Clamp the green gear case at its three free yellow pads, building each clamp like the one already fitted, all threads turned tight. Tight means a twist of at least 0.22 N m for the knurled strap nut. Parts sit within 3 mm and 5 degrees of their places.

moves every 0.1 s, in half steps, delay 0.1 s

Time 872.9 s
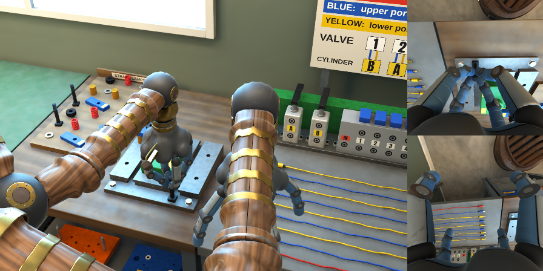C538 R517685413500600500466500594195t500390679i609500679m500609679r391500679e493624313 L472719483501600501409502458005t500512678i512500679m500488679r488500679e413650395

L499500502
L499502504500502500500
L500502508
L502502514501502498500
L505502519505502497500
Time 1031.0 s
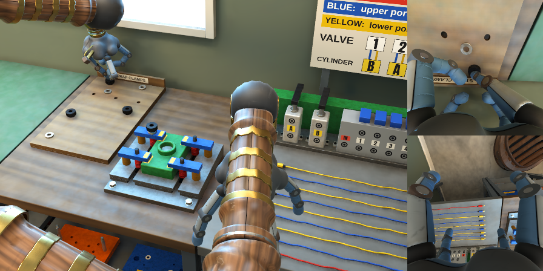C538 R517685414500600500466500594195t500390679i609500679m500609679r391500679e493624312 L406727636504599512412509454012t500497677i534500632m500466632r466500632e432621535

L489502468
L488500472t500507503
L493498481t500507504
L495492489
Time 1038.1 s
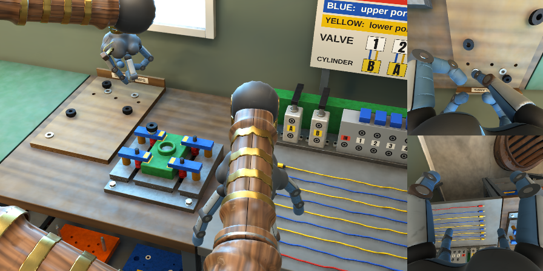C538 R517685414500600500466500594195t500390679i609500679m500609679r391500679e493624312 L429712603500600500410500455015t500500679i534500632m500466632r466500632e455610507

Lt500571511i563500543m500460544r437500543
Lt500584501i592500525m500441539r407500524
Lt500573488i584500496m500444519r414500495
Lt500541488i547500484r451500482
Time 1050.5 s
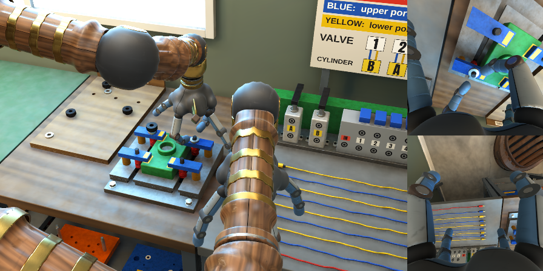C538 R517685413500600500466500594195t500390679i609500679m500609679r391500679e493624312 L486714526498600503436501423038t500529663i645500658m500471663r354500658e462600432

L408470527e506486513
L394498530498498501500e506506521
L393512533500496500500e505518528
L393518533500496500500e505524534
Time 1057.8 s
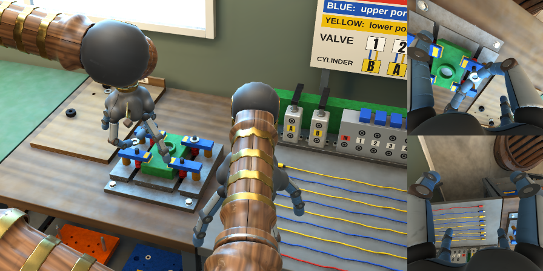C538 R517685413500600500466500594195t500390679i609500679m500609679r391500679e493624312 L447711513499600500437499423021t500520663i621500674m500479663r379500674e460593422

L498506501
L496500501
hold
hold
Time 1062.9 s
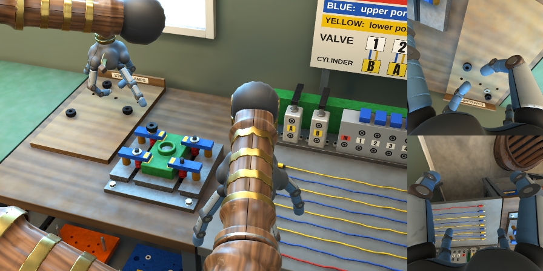C538 R517685413500600500466500594195t500390679i609500679m500609679r391500679e493624312 L421710584499600500430500429039t500529663i646500658m500471663r355500658e461608492

L463502601501504498500e457512596
L463506601502504499500e452512593
L464518597502504499500e447516589
L467538587
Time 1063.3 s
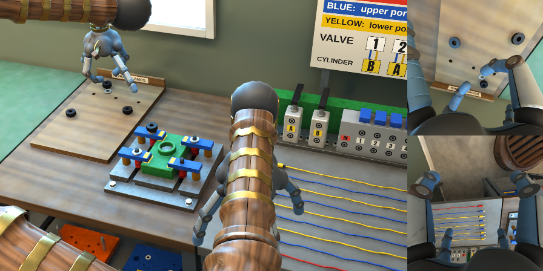C538 R517685414500600500466500594195t500390679i609500679m500609679r391500679e493624312 L413711606500600499428499431039t500529663i646500658m500471663r355500658e451611514

L477556568
L486566541
L494556518503502497500e472530518
L499538502e486518508
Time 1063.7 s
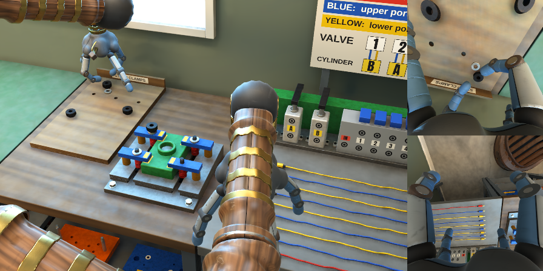C538 R517685414500600500466500594195t500390679i609500679m500609679r391500679e493624312 L407723622500600499427499432039t500529663i646500658m500471663r355500658e438618529

L501520498
hold
hold
hold
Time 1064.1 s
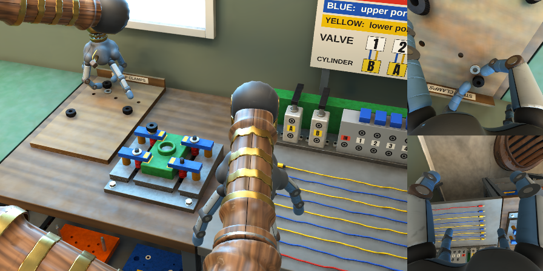C538 R517685414500600500466500594195t500390679i609500679m500609679r391500679e493624312 L407729623500600500426500433039t500529663i646500658m500471663r355500658e436621530

hold
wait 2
L500496494
hold
hold
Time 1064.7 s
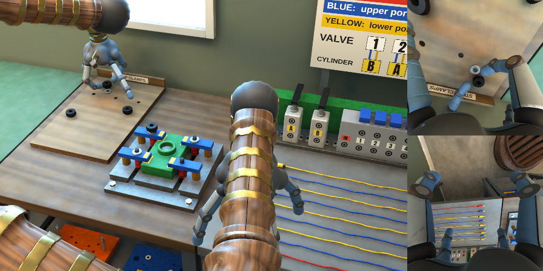C538 R517685414500600500466500594195t500390679i609500679m500609679r391500679e493624312 L407729622501600500426501432039t500529663i646500658m500471663r355500658e437621529

L499496496
hold
hold
L497504497
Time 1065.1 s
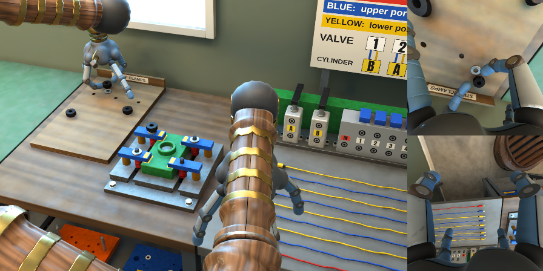C538 R517685414500600500466500594195t500390679i609500679m500609679r391500679e493624312 L407728622501600500426501432039t500529663i646500658m500471663r355500658e437621529

L495512497501498502500
L495522497
L497528497
L499524496
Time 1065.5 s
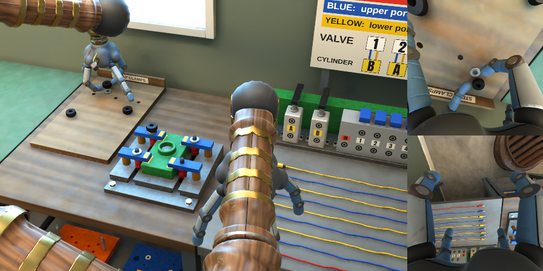C538 R517685414500600500466500594195t500390679i609500679m500609679r391500679e493624312 L407731622500600500427500432039t500529663i646500658m500471663r355500658e436623529

L499516498
L499506498
hold
hold
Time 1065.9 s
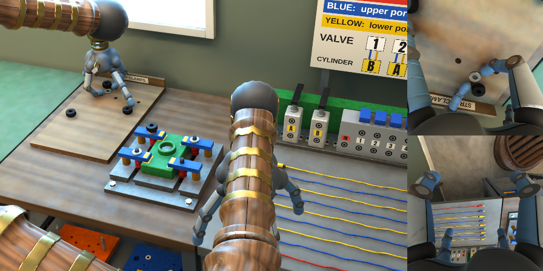C538 R517685414500600500466500594195t500390679i609500679m500609679r391500679e493624312 L407736622500600500427500432039t500529663i646500658m500471663r355500658e434625529

Lm500501500
L499498498t500495500m500505500
hold
Lt500495500m500505500
Lt500496500m500505500
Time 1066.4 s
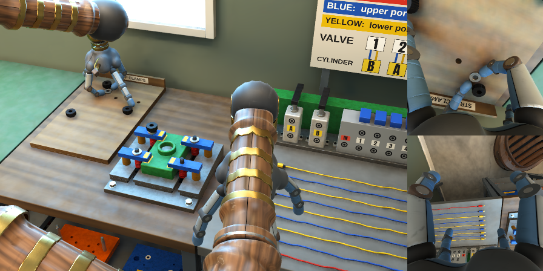C538 R517685414500600500466500594195t500390679i609500679m500609679r391500679e493624312 L407736622500600500427500432030t500525663i646500658m500475663r355500658e434625529

Lt500496500m500505500
Lt500496500m500505500
Lt500500499m500501499
Lt500498498i497500503m500504496r503500503
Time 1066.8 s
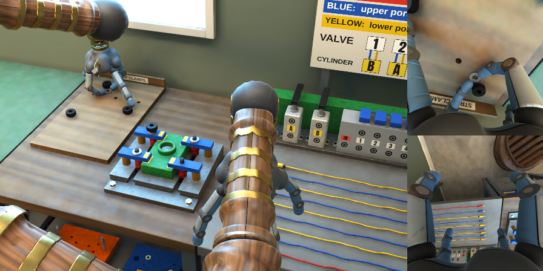C538 R517685414500600500466500594195t500390679i609500679m500609679r391500679e493624312 L407736622500600500427500432023t500521663i646500658m500479664r355500658e434625529

Li493500506m500505496r506500505
Li492500506r508500506
L497490497i492500506r508500506
L497474497i492500506r508500506e507484502
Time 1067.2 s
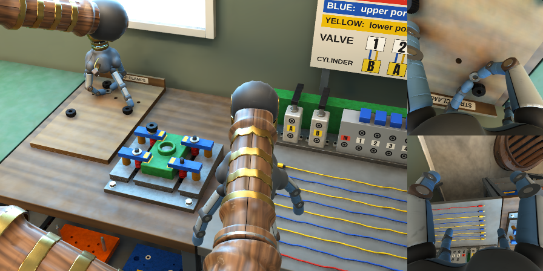C538 R517685414500600500466500594195t500390679i609500679m500609679r391500679e493624312 L407736622500600500427500432022t500521662i638500664m499480662r361500663e434625529

L502448493t500497498i492500505r508500505e519470495
L507420486500498500500i492500505r508500505e533460485
L517412464500494500500i492500505r508500505e547456467
L532422440498490501500i493500504r506500504e555458444
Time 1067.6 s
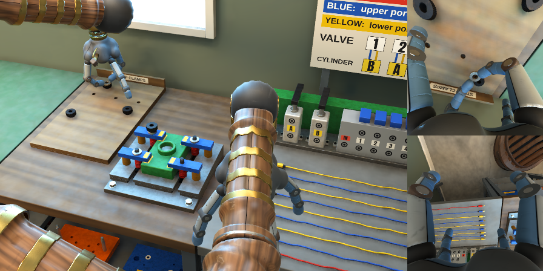C538 R517685414500600500466500594195t500390679i609500679m500609679r391500679e493624312 L408723620500600501428501431021t500521662i629500670m499480662r371500670e439619527

L543444422499488502500i493500504r506500504e558468429
L551470410498484501500e555478417
L553486403498482501500e550486408
L553490403498482501500e544484410
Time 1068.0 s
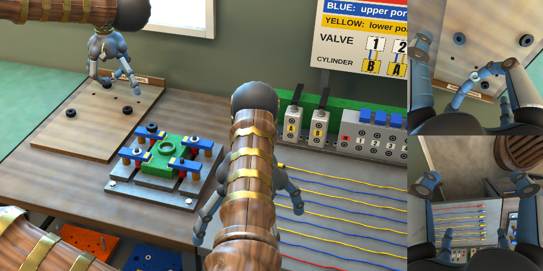C538 R517685413500600500466500594195t500390679i609500679m500609679r391500679e493624312 L418713603500600501435501424021t500521662i622500674m499480662r377500674e452612512

L553492403498482501500e539484407
L553492405498480501500e535480406
L555492405498480501500e529478407
L553494403498480501500e525478406
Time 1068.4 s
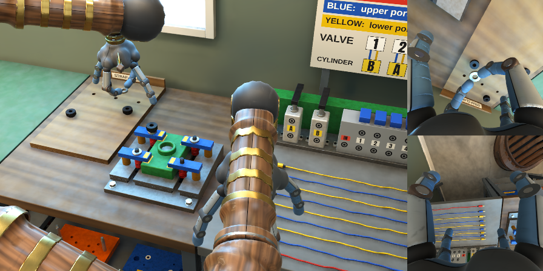C538 R517685413500600500466500594195t500390679i609500679m500609679r391500679e493624312 L431712582500600501447501415021t500521662i621500674m499480662r378500674e461607491

L553494405498478501500e520476410
L553492405498478501500e515474409
L553492405498478501500e511470408
L551494406500478500500m501503499r501500500e505472410
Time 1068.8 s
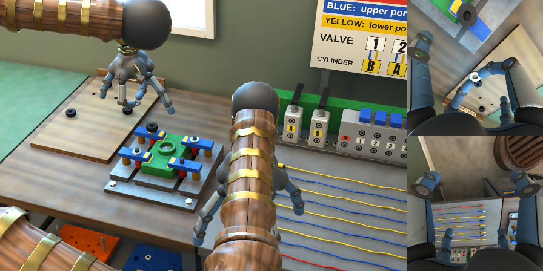C538 R517685413500600500466500594195t500390679i609500679m500609679r391500679e493624312 L443710561500600500462500407021t500521662i621500674m499480662r378500674e466602470

L552492408499480498500e501472411
L551492406498480499500e496474416
L553492405498480501500e492470417
L554492407500480500500e489468418
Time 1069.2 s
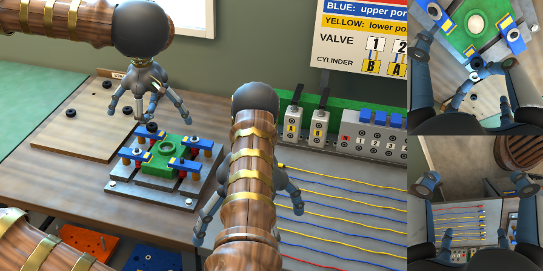C538 R517685413500600500466500594195t500390679i609500679m500609679r391500679e493624312 L455709540500600500478500403021t500520662i621500674m500480663r379500674e467595449

L552494408498482501500e485474421
L552494408498484501500t500497498m500505497e482476424
L552494408498484499500e481470428
L552496408499486498500e478472433
